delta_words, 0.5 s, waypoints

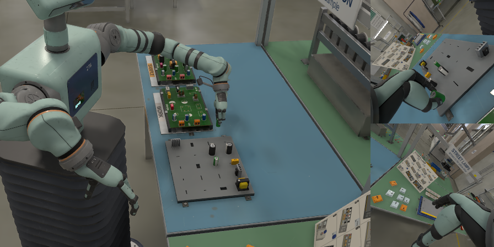R -122 619 561, 0 100 0, 96 0 -27, 81, tips 13 -10 103, 18 89 104, 3 90 105. L 171 956 1305, 1 100 0, -19 0 98, 6, tips 13 -26 104, 13 -52 105, 5 -37 57. Base. Camera 1040, 2 60 80, 100 -4 0

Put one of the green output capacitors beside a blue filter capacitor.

R left 1 up 1 away 1 L left 92 down 2 away 101 ccw 2 tipleft 1 close 6t501495499i501506499m500500498 B500500500
